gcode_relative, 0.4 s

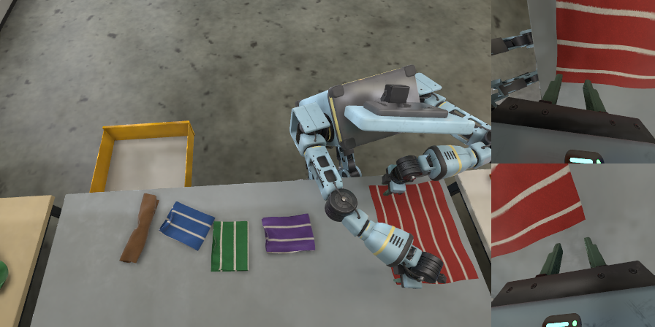R 680 -124 872, 0 0 -100, 92 -39 0, 43. L 365 12 874, 0 1 -100, 92 -40 0, 41. Base. Camera 613 -642 2000, -44 9 -89, 29 95 -5

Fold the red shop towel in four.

T1 G91 G1 X4.2 Y8.1 Z-2.3 A-0.1 B0.3 C5.4 S42.7
T2 G91 G1 X-5.1 Y-16.3 Z-3.5 A0.1 B0.0 C6.7 S40.7
